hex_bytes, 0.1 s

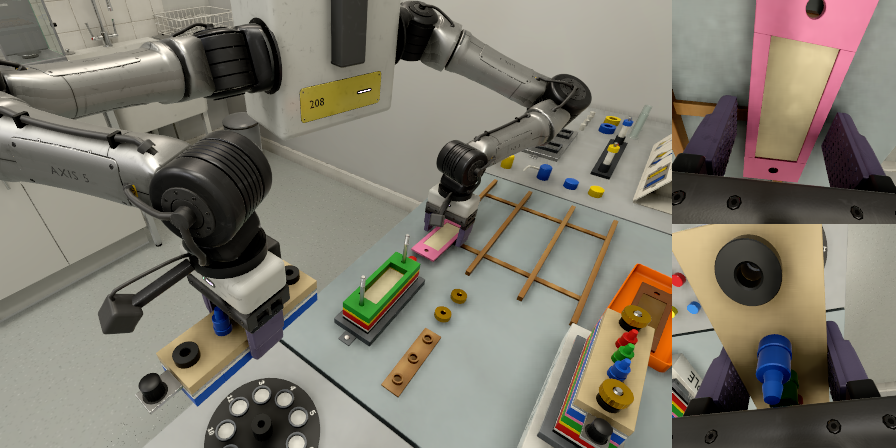R -98 339 261, 0 100 0, -77 0 64, 56. L 249 542 670, 0 100 0, -73 0 68, 70. Base. Camera 1418, 0 62 79, 100 0 0

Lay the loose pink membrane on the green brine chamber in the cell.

8008008008008008008348008008007F680A800AEF800800800
